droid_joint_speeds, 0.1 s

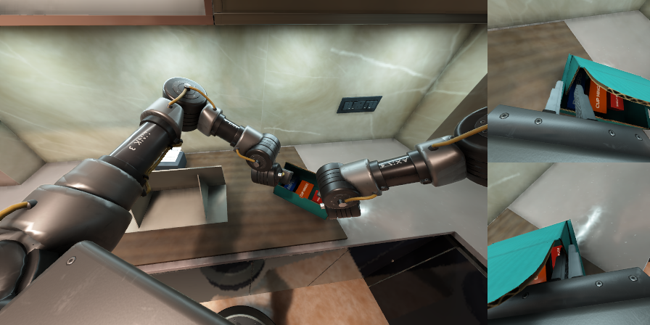R joints 106 2 -130 111 -76 -42 41, 599 -145 123, 75 -17 -64, -26 -96 -5, 2. L joints 100 13 -118 108 -52 -47 -10, 623 63 135, 75 -16 -64, -17 -98 5, 22. Torso joints 772. Base. Head 22 42. Camera 127 32 615, 69 28 -67, 37 -93 0

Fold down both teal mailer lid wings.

[0.00, 0.00, 0.00, -0.01, 0.01, 0.01, -0.01, 1.00, 0.11, -0.02, 0.00, 0.28, -0.28, -0.04, 0.40, 0.80, -0.001, 0.000, 0.000, 0.00, 0.00, 0.00]
